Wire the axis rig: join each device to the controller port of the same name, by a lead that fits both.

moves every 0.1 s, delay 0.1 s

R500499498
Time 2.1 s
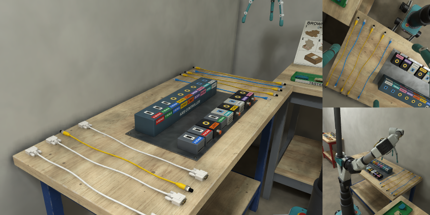C524 R623541593500600500442500418175t500404700i583548700m417548700e712476589

R499499498t500506500i495497500m505497500
R496499497t500512500i490494500m510494500
R491499495t500512500i490494500m510494500
R486498493t500511500i491495500m509495500
R485498492t500511500i490495500m510495500
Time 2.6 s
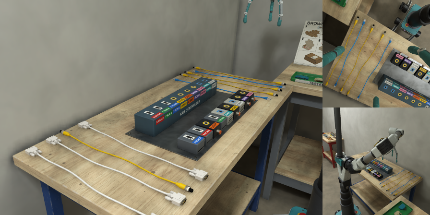C524 R622541593500600500442500418156t500416700i573542700m427542700e711476589

R486498493t500511500i491495500m509495500
R491499495t500511500i491495500m509495500
Rt500511500i491494500m509494500
Rt500511500i491494500m509494500
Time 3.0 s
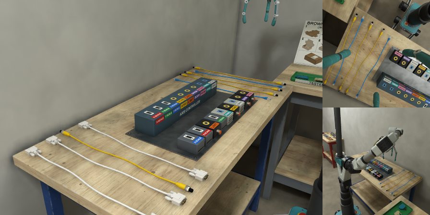C524 R617541591500600500442500418128t500430700i561536700m439536700e706474588

R500499498t500511500i490494500m510494500
Rt500511500i490495500m510495500
Rt500511500i490495500m510495500
Rt500512500i490494500m510494500
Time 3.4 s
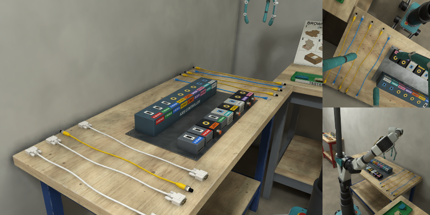C524 R617541591500600500442500418098t500446700i549528700m451528700e706474588

Rt500512500i490494500m510494500
Rt500512500i490494500m510494500
R501497497t500512500i489494500m511494500
Rt500513500i489494500m511494500
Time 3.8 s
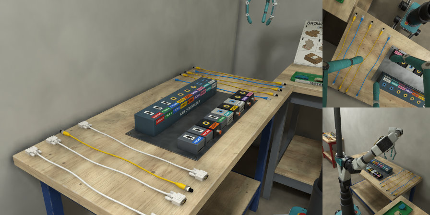C524 R617541591500600500442500418068t500462700i536521700m464521700e706474588

Rt500513500i489494500m511494500
Rt500512500i489493500m511493500
R500499498t500506500i490494500m510494500
Rt500504500i495497500m505497500
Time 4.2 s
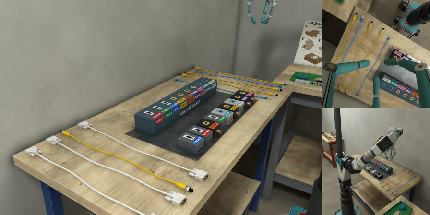C524 R617541591500600500442500418035t500479700i522513700m478513700e706474588

Rt500504499i497498499m503498499
R500498498t500501500
R501493497i499499500m501499500e502486490
R501484497t500499500e502466477
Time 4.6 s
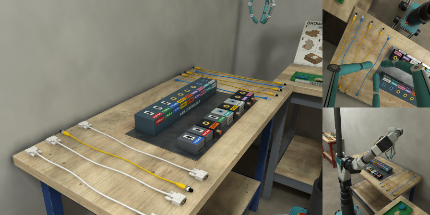C524 R617541591500600500442500418022t500484699i516509699m484509699e706474588

R501474497e502449466
R501466497e499443463
R500465498e498448469
R499467499e498458481
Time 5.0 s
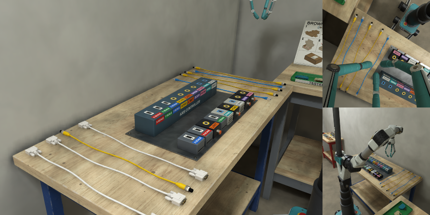C524 R617535591500600500442500418022t500483699i515508700m485508700e706461579

R499474500e499467493
R499483500e500479501
R500492500
hold
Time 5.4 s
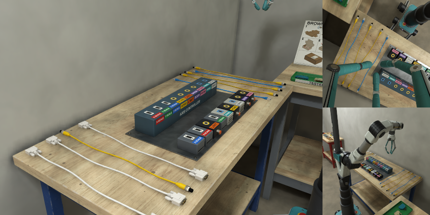C524 R617526591500600500442500418022t500483699i515508700m485508700e705448574

hold
hold
hold
B500501506
B499503519
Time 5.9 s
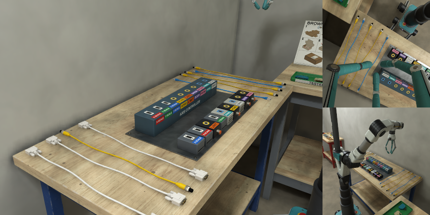C524 R617526591500600500442500418022t500483699i515508700m485508700e705447574

B497506535
B496508550
B495510561
B495512569
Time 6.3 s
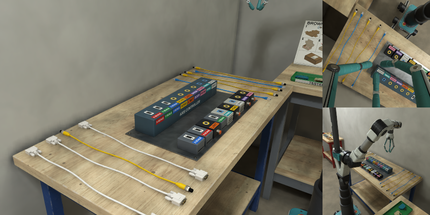C524 R607526584500600499450499414022t500483699i515508700m485508700e695447574

B495512573
B495511572
B495510567
B495509558
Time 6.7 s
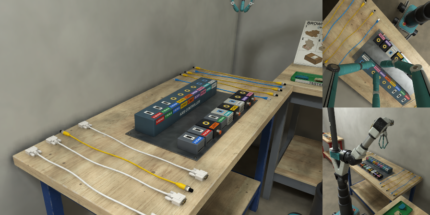C524 R584526561500600500469500405022t500483699i515508700m485508700e673447571

B496507546
B498505532
B499503516
hold
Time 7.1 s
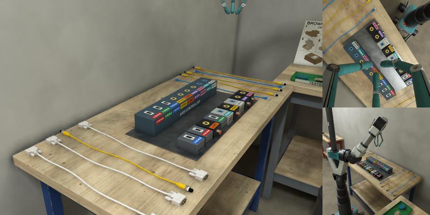C524 R572525544500600500482500402022t500483699i515508700m485508700e659447567

hold
hold
hold
hold
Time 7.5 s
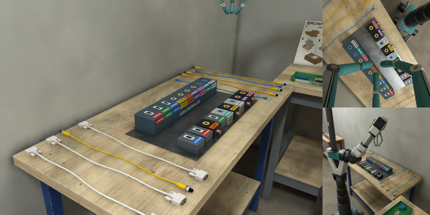C524 R572526544500600500483500401022t500483699i515508700m485508700e659447566

hold
hold
hold
hold
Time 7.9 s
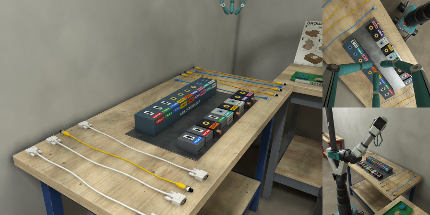C524 R572526544500600500483500401022t500483699i515508700m485508700e659447566

R501498499
R502497501
R504496505500499501500
R506494511500498501500e509502506
R508493516500497502500e514502507
R510491521500496502500e517502507
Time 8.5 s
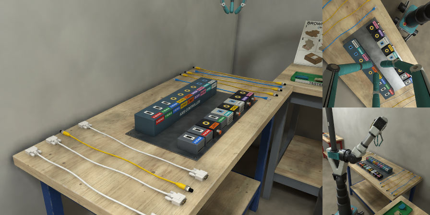C524 R572525545499600500484499401022t500483699i515508700m485508700e660447567

R512489525500494502500e521504510
R515488530500493503500e524505511
R518487535500492503500e528507513
R522487539500492504500e532508513
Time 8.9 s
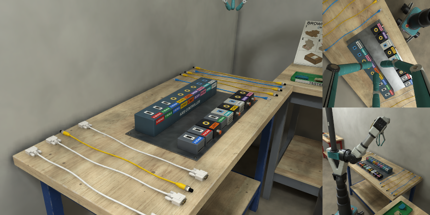C524 R575523551498600499488499401022t500483699i515508700m485508700e666448569

R525487542499490504500e535510515
R529489544499489504500e538512515
R532491546498487504500e539515517
R535493547498486504500e541519517
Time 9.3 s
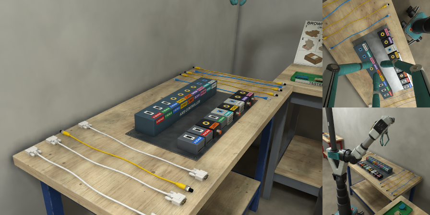C524 R582519566493600497499497400022t500483699i515508700m485508700e677450573

R538496547497484505500e542522518
R541501547497483505500e543526519
R543505545497481506500e543530520
R543511543496479506500e541534521
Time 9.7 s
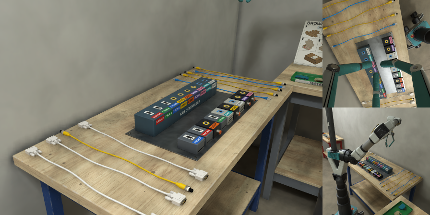C524 R593517581488599492516494401022t500483699i515508700m485508700e690456578

R543516540496477506500e539538521
R542522537495475507500e537542521
R539527533495473508500e534545521
R537532528494470509500e530549521
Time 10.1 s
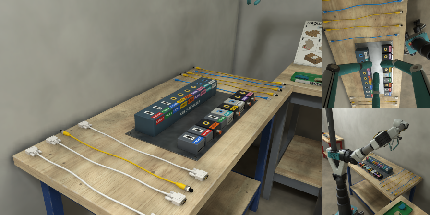C524 R606522594484597484539492408022t500483699i515508700m485508700e703467584

R533537523494468510500e525551521
R528541517494466511500
R522544511494464512500
R516546505494462514500e509556521
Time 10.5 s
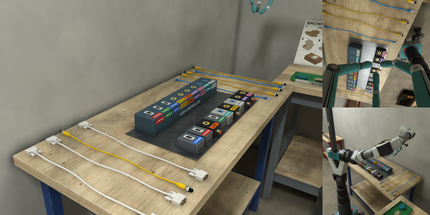C524 R615531601481594473564491423022t500483699i515508700m485508700e713482590

R511547499494460515500e502557521
R505547494495458516500e496557521
R499546490495456517500e489554520
R493543485496455519500e482549519
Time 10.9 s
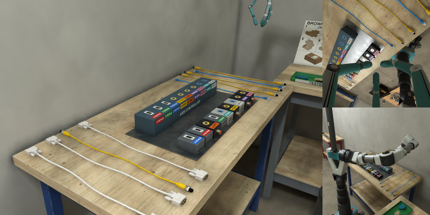C524 R621547602481588457592501460022t500483699i515508700m485508700e715500596

R489541482496454519500e479546517
R486537479497454520500e474543516
R484533477497453521500e469537515
R481528475497453521500e466532514
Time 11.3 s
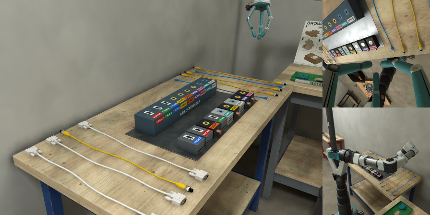C524 R618560597487583445598520507022t500483699i515508700m485508700e710514602

R480524475498453521500e463525513
R479519475498453521500e461519512
R480515476498454521500e460514510
R481511477499454520500
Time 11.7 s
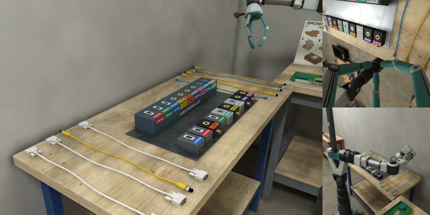C524 R613569589499579439575541551022t500483699i515508700m485508700e699523606

R482507479499455519500
R483503482499456518500
R485500485499458517500e463497504
R487498488500460516500
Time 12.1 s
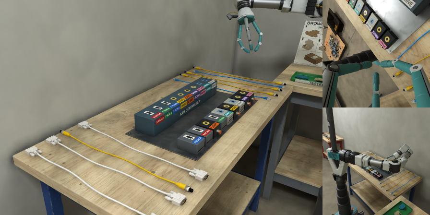C524 R608572583512579441533553578022t500483699i515508700m485508700e686526608

R489495490500461514500
R490493492500463513500
R492491495500465511500
R493489498501467510500
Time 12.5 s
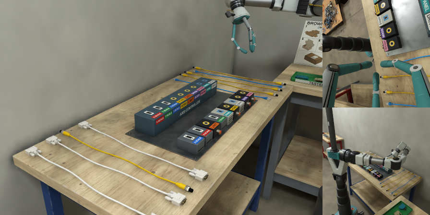C524 R604571580523582448489556582022t500483699i515508700m485508700e676525609

R495488500501470509500
R497487501501472507500e482481498
R498486503501474506500
R499486504501476505500e491463496
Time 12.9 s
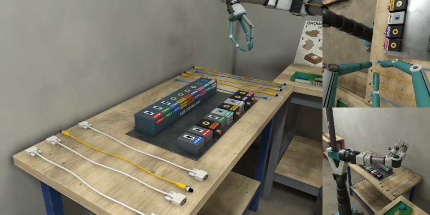C524 R603569581531585458457552573022t500483699i515508700m485508700e668523608

R500485505501478504500e493454494
R501486505501481504500e494461494
R502487506501484503500e496471495
R503488506501486502500e497480496
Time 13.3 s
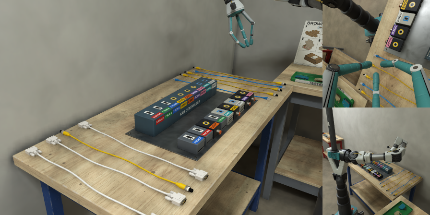C524 R602565583536587467437549560022t500483699i515508700m485508700e665511607

R503490505501489502500e496486497
R502492503501491501500
R502493502501493501500
R501494501
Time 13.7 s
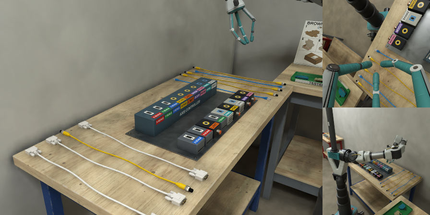C524 R603562586538588472429547552022t500483699i515508700m485508700e665505606

R501496500500497500500
hold
hold
hold
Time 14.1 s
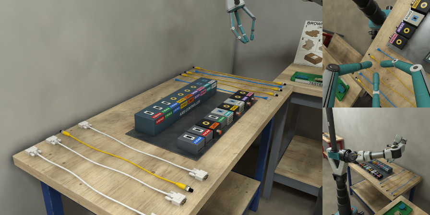C524 R603561586539588474426547548022t500483699i515508700m485508700e664504606

R502500498
R503505498499500499500
R504513497499500498500
R507525495497500496500e498516503
R509537493496500493500e496524504
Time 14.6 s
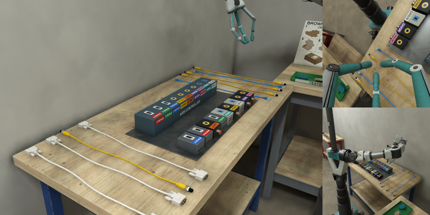C524 R603562586540588474426548548022t500483699i515508700m485508700e664505606

R512547492495500492500e494528504
R513552491494500491500e492526503
R513554491494500491500
R513554490493501491500
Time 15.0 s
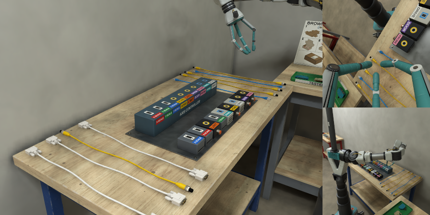C524 R606573584546584470430555546022t500483699i515508700m485508700e662512607

R513555491494501491500e488522501
R513555491494501491500
R514555491494500491500
R514555490494500491500
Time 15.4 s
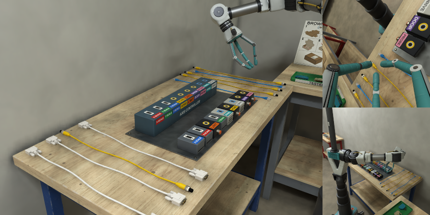C524 R611592581555575464437566541022t500483699i515508700m485508700e659518607

R513554490494500491500e479525496
R513551491494500491500e478525495
R511543492495500493500
R508531494496500495500
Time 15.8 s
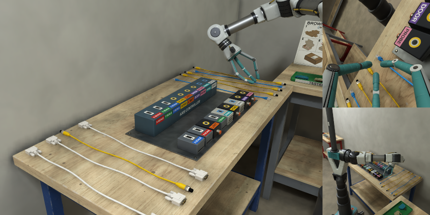C524 R615607578562567460444574537022t500483699i515508700m485508700e653525606

R505518496
hold
R502502498
hold
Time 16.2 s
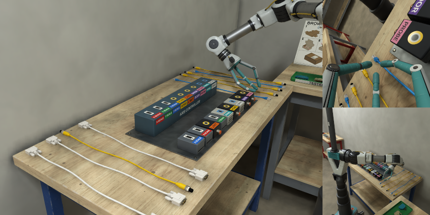C524 R617617577566562457448579533022t500483699i515508700m485508700e649529605

hold
R501499499
R501499498
R506498496501500501500
R511498492502500503500
